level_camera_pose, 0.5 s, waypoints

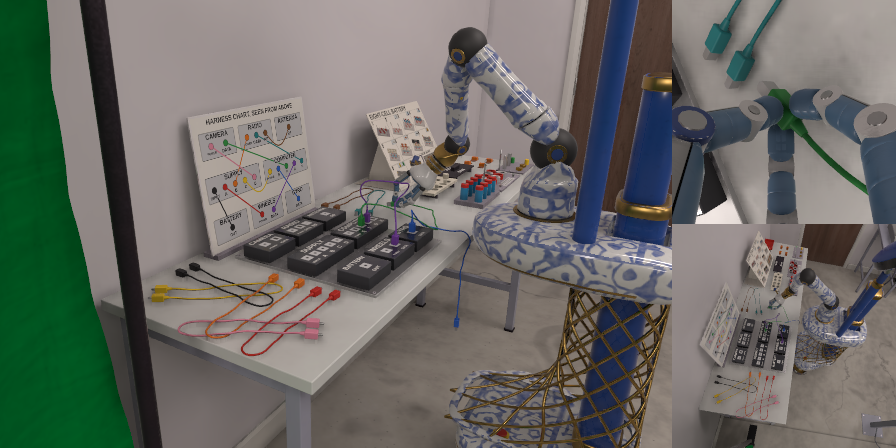R 197 528 1652, -65 75 13, 73 66 -14, 9, tips 0 -10 145, 13 5 146, -13 5 146. Base. Camera 1375, 0 34 94, 100 0 0
R549632663435575513573566486009t500500500i500500500m500500500 B500500500

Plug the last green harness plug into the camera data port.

R549627663435575513574566490000t500510494i479492487m522492487
